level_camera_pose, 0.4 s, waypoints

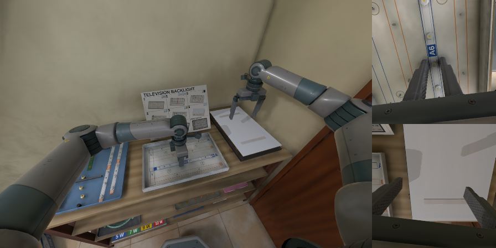R 327 437 570, 0 100 0, 99 0 14, 128. L -29 590 368, 0 100 0, 26 0 -97, 25. Base. Camera 610, 0 66 75, 100 0 0
R582609393500600500599500514128 L493648342500600500526500403025 B500500500

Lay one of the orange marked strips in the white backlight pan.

L487634343500600500514500401025
